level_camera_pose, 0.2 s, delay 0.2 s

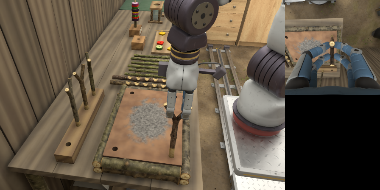R 89 387 428, 1 100 0, -15 0 -99, 7, tips 18 -12 146, 18 11 146, -18 10 146, -18 -13 146. Camera 1435, 0 62 79, 100 0 0
R522597357501600500485500401007t500500500i500500500m500500500r500500500

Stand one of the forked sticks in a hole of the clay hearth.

R522606357501600500485500401000t500516493i500477489m500477488r500521489
